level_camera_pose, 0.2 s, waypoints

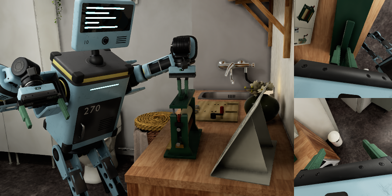R -322 241 883, 45 71 -54, -77 0 -64, 110. L 143 261 1255, 0 100 -1, -97 0 25, 16. Base. Camera 1381, -1 21 98, 100 6 0
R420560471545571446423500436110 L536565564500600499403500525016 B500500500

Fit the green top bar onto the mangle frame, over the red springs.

R419560471 L535567564500600499403500525008
